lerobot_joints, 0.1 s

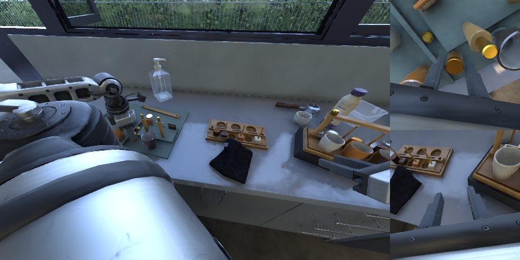R joints 101 46 -118 108 -85 14 -4, 502 -53 123, 40 71 -58, 87 -49 0, 41. L joints 90 131 -102 125 -98 79 -17, 152 506 49, 1 1 -100, -21 -98 -1, 37. Torso joints 412. Base. Head 48 45. Camera 95 60 437, 48 52 -71, 74 -67 0
{"right_j1.pos": 101.2, "right_j2.pos": 45.9, "right_j3.pos": -118.2, "right_j4.pos": 108.0, "right_j5.pos": -85.0, "right_j6.pos": 13.7, "right_j7.pos": -4.1, "right_grip.pos": 37, "left_j1.pos": 89.9, "left_j2.pos": 130.8, "left_j3.pos": -102.4, "left_j4.pos": 125.3, "left_j5.pos": -97.8, "left_j6.pos": 79.5, "left_j7.pos": -16.8, "left_grip.pos": 34, "t1.pos": 411.6, "forward.pos": 0.0, "left.pos": 0.0, "turn_left.pos": 0.0, "pan.pos": 47.6, "tilt.pos": 45.0}

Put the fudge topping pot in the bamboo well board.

{"right_j1.pos": 101.2, "right_j2.pos": 45.9, "right_j3.pos": -118.2, "right_j4.pos": 108.0, "right_j5.pos": -85.0, "right_j6.pos": 13.7, "right_j7.pos": -4.1, "right_grip.pos": 37, "left_j1.pos": 89.9, "left_j2.pos": 130.8, "left_j3.pos": -102.4, "left_j4.pos": 125.3, "left_j5.pos": -97.8, "left_j6.pos": 79.5, "left_j7.pos": -16.8, "left_grip.pos": 15, "t1.pos": 411.6, "forward.pos": 0.0, "left.pos": 0.0, "turn_left.pos": 0.0, "pan.pos": 47.6, "tilt.pos": 45.0}
